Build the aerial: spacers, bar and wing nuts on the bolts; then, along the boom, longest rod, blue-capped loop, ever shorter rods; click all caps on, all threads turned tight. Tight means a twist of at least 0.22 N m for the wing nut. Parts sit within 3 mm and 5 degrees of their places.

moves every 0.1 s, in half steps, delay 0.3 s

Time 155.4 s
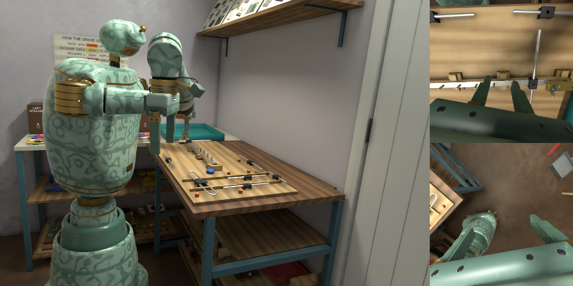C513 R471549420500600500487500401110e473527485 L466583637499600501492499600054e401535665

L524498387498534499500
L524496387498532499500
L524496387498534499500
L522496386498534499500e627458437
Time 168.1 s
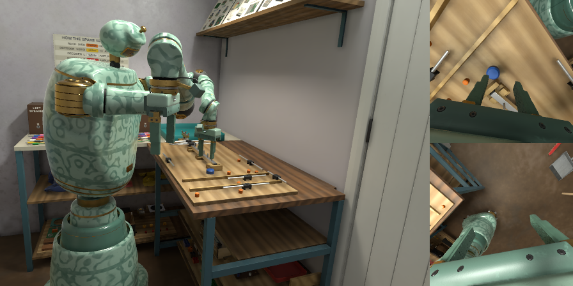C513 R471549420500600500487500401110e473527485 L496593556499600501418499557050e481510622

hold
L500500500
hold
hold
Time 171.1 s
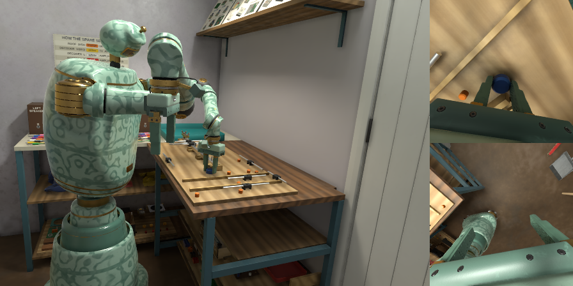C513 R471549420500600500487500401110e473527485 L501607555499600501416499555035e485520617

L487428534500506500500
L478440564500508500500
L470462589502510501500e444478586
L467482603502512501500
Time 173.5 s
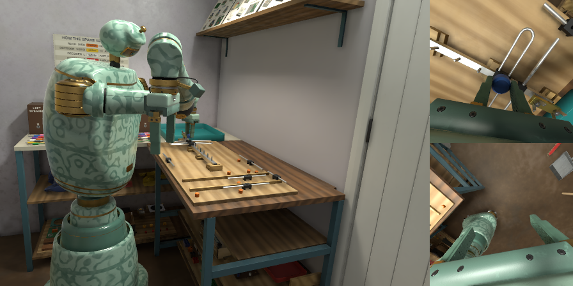C513 R471549420500600500487500401110e473527485 L470590649500600500440500580035e399541664

L503504503
L505506504
L507506505
L505506504
L505506504
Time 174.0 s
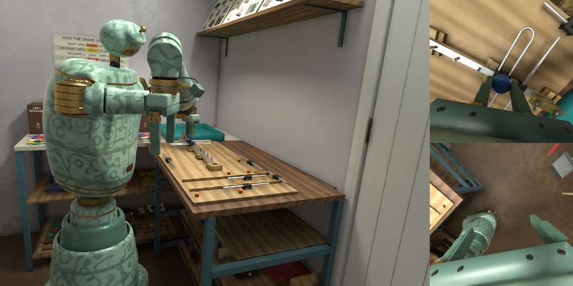C513 R471549420500600500487500401110e473527485 L470590649500600500440500580035e399541664

L505506504
L505506504
L504506501
L502508501
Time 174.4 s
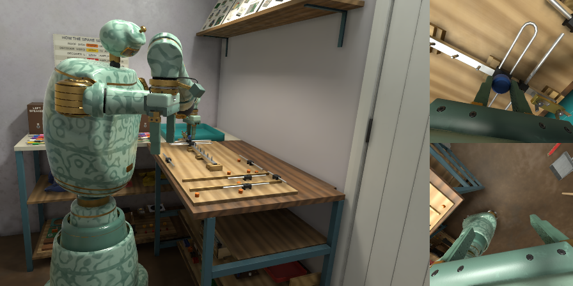C513 R471549420500600500487500401110e473527485 L472592650500600500440500580035e401541664

L500508500
L500508500
L500510500
L500510500
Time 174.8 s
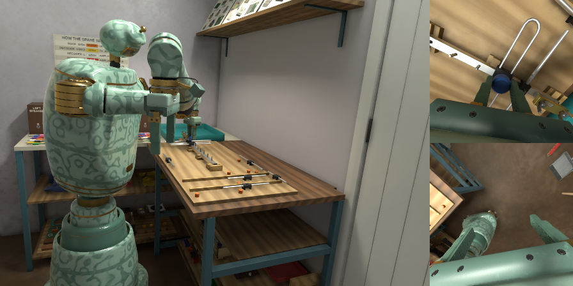C513 R471549420500600500487500401110e473527485 L472594651500600500440500580035e401541664

L500508500e501508498
L500508500e501508498
L497510501e501506498
L498510499e498502499
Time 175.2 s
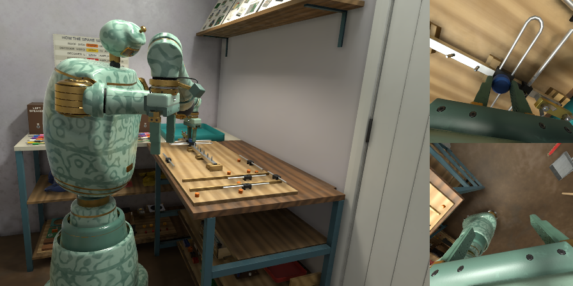C513 R471549420500600500487500401110e473527485 L473596651500600500440500580035e401541664

L498514499e501506498
L500516500
L500500500
hold
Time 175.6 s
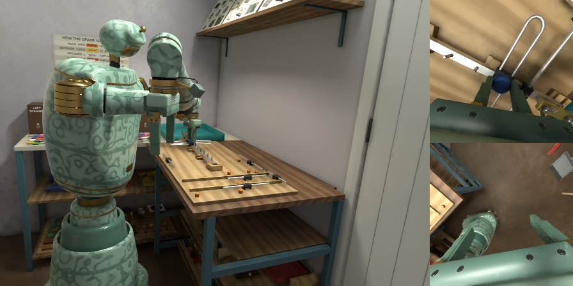C513 R471549420500600500487500401110e473527485 L472597651500600500440500580035e401542664

hold
hold
hold
hold
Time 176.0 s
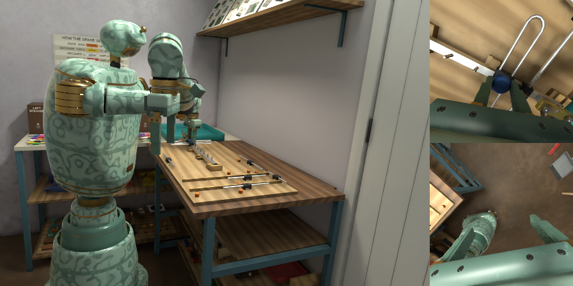C513 R471549420500600500487500401110e473527485 L473597651500600500440499580035e402542664

L498500499499500502510
hold
hold
L500500500498500499500
L500496500
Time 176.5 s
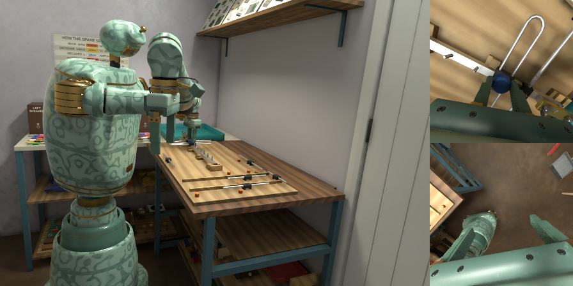C513 R471549420500600500487500401110e473527485 L473597651499600500440499580036e402542664

L501482498500498500500
L505464493500494500491
L527458478500484500500
L554462460500472500500
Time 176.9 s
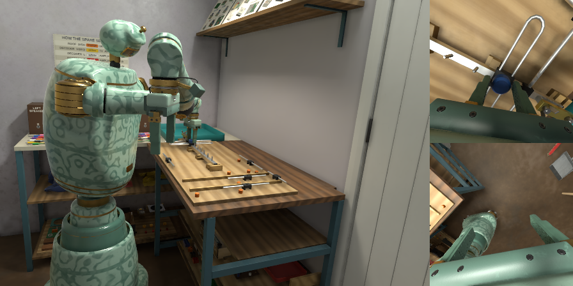C513 R471549420500600500487500401110e473527485 L473597651499600499440500580045e402542664

L573474444500466500500
L581484434500464500500
L583490433498462499500
L585490434498460499500
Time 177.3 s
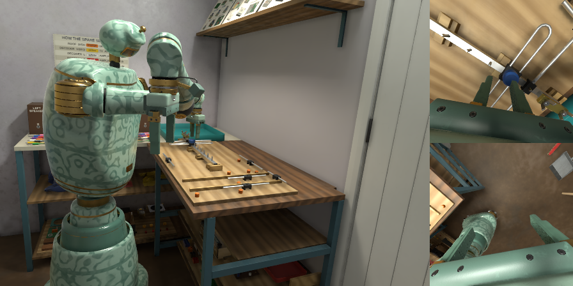C513 R471549420500600500487500401110e473527485 L479589646499600500430500572036e409536666

L585490434498462499500e607454472
L585490434499462497500e602450462
L585488434501462498500e595456453
L585488434501462498500e594464444
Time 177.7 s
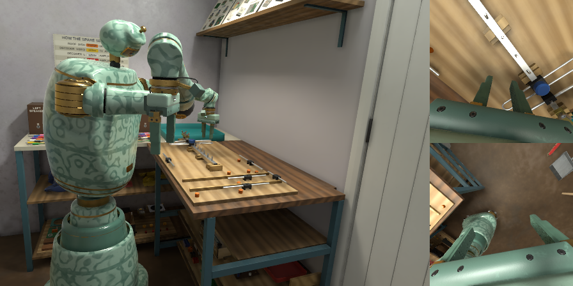C513 R471549420500600500487500401110e473527485 L494587634499600500415499552036e432526664

L585490434499462497500
L587492435499462497500
L585500434499462497500
L584508436499462497500
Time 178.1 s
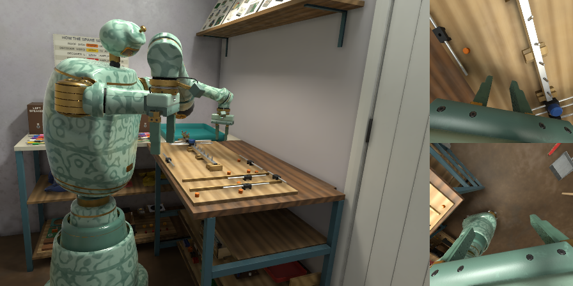C513 R471549420500600500487500401110e473527485 L515585618499600500402499522036e454516654

L581522439501462498500
L578536442501462498500
L565542452499466497500e552524419
L551542462499472497500
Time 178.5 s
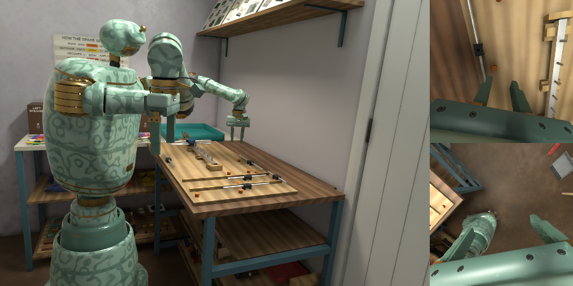C513 R471549420500600500487500401110e473527485 L534585604499600499400499493036e472513637

L538534474501480498500
L525526484501488498500
L514514492
L504504500501498498500
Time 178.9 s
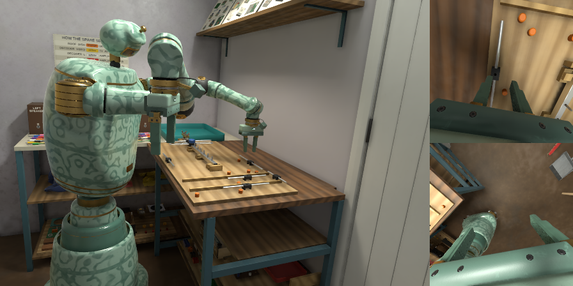C513 R471549420500600500487500401110e473527485 L548593593499600499405499469036e484519619

hold
hold
hold
hold
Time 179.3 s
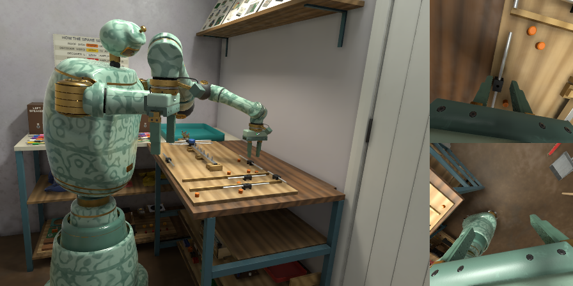C513 R471549420500600500487500401110e473527485 L552597590500600499407500463036e486522614

L499498502
L500498504
hold
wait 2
L493506512
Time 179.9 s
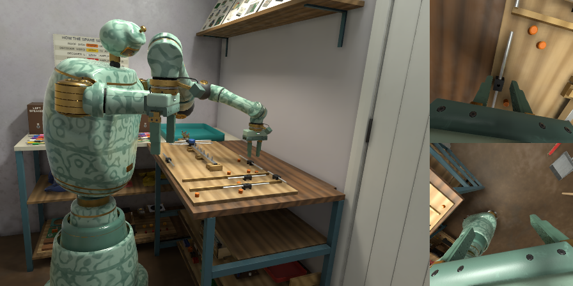C513 R471549420500600500487500401110e473527485 L552597591500600500407500463036e486522614

L489514524
L487526527
L490534522
L493534512
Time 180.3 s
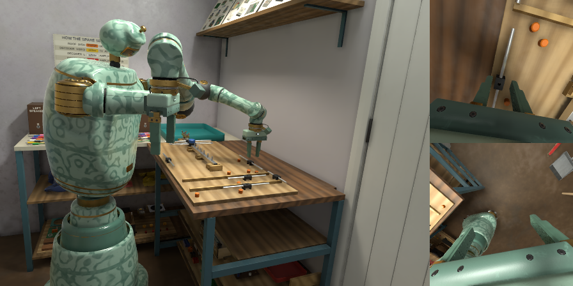C513 R471549420500600500487500401110e473527485 L552598593500600500407500463036e486522615

L497526503
L498516499
L500508500
hold
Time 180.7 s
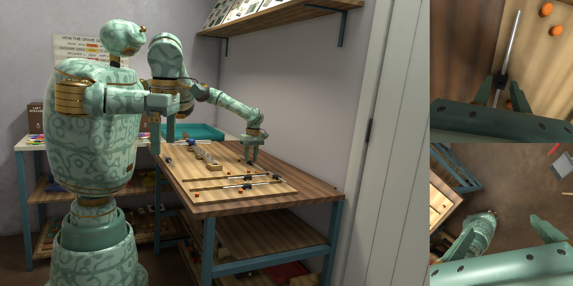C513 R471549420500600500487500401110e473527485 L550605597500600500407500463036e485526618

hold
L498498499500500500464
hold
hold
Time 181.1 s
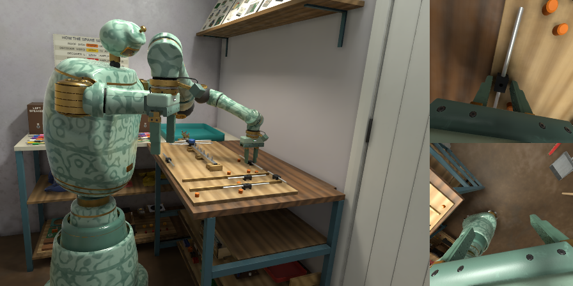C513 R471549420500600500487500401110e473527485 L550607597500600500407500463036e485527618

hold
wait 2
L500482500
L500462500
L498440499e497462507
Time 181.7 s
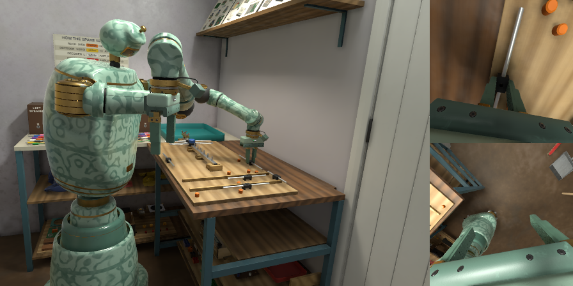C513 R471549420500600500487500401110e473527485 L550607596500600500407500463021e485527618

L497426501
L499422502
L498428499e492474510
L498440499e495482507
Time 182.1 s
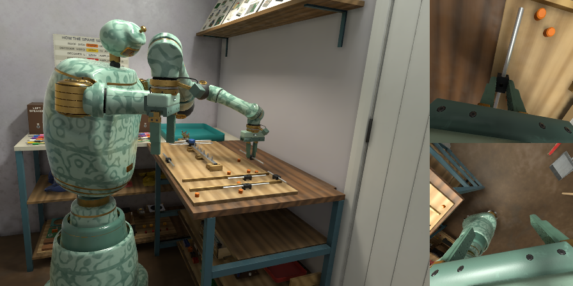C513 R471549420500600500487500401110e473527485 L550599596500600500407500463021e484523619

L499456502
L500476500
L498492499
hold
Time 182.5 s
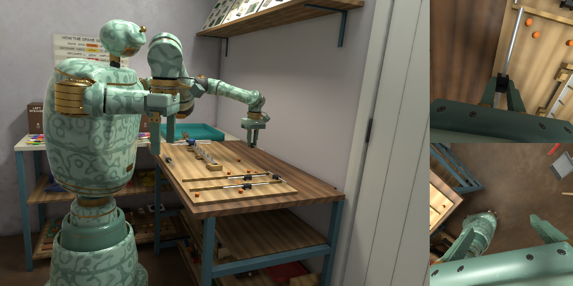C513 R471549420500600500487500401110e473527485 L550583597500600499407500463021e483516621

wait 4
L499498497
hold
hold
hold
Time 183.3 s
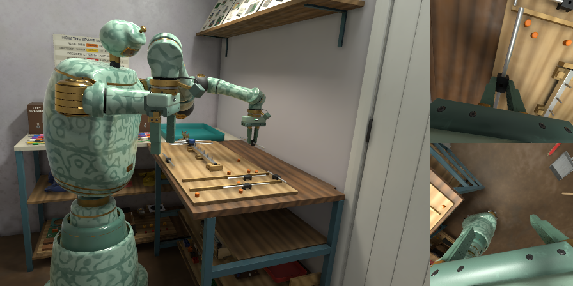C513 R471549420500600500487500401110e473527485 L550581597500600500407500463021e483515621

B498500504
B491501517
B481502534
B473503548
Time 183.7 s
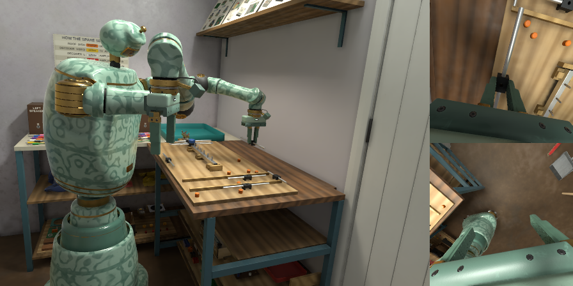C513 R471549420500600500487500401110e473527485 L550581596500600500407500463021e483515621

L494496504 B467504558
B464503564
B464503563
B468503557
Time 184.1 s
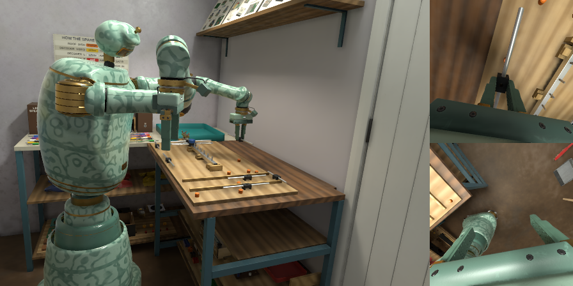C513 R474549433500600500498500400110e470527495 L532581617500600500412500453021e467515632

B475503545
B484502529
B493501513
hold
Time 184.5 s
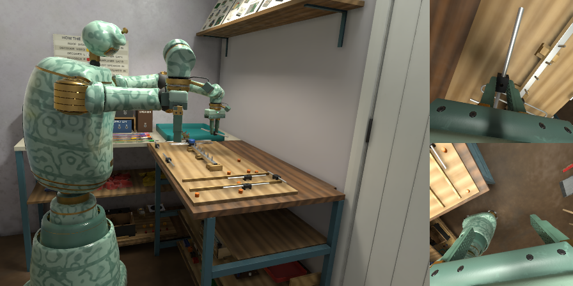C513 R476548452500600500515500401110e460527515 L503581643500600499421500439021e432515648

hold
hold
L496498499500496500500
L490500492500476500500
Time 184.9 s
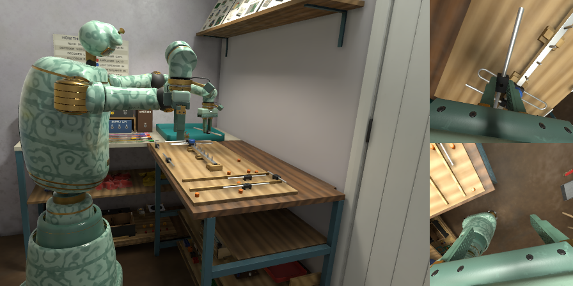C513 R476549458500600500520500402110e457527520 L493581650500600500424500435021e422515652

L482502485500454500500
L477502483500444500500
L475502482500442500500e484490513
L477504483500442500500e484494513
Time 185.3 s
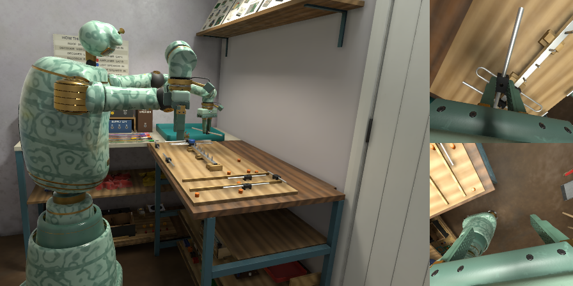C513 R476549458500600500520500402110e457527520 L492582649500600500433500426021e421514652

L479508481497440501500
L479512483497440501500
L479512483500440500500e488500510
L479514483500442500500e490502509
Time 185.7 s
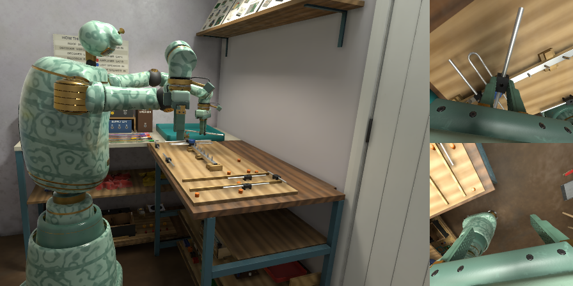C513 R476549458500600500520500402110e457527520 L487583645501600500471500404021e418512655

L480514484499444502500e492498505
L482514487499452502500e493504506
L483514487500462500500e493508508
L490508492500480500500e496508505
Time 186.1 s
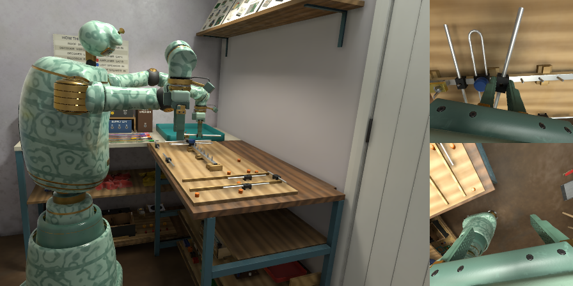C513 R476549458500600500520500402110e457527520 L483586642500600500515500401021e415511657

hold
hold
L498500499
L496502499
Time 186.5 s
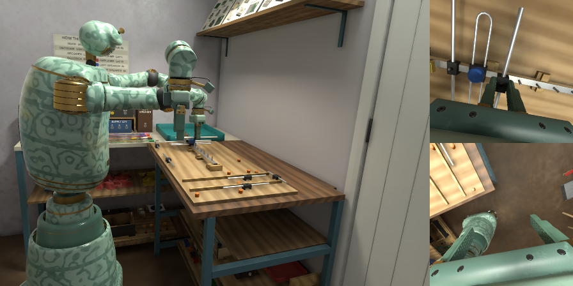C513 R476549458500600500520500402110e457527520 L481589639500600500537500407021e414512658

L494506500500498500500
L494508500
L494508498
L493508497
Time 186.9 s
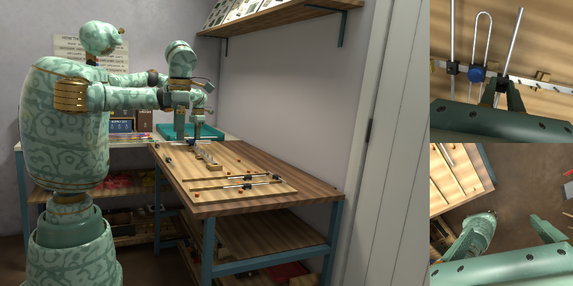C513 R476549458500600500520500402110e457527520 L480589639500600500537500407021e414513658

L492508499
L492508499
L494508498
L494508498
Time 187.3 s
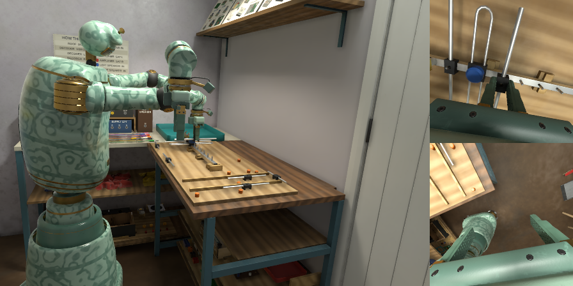C513 R476549458500600500520500402110e457527520 L479591639500600500538500407021e414513659

L496508499
L496508499
L498508499
L500510500
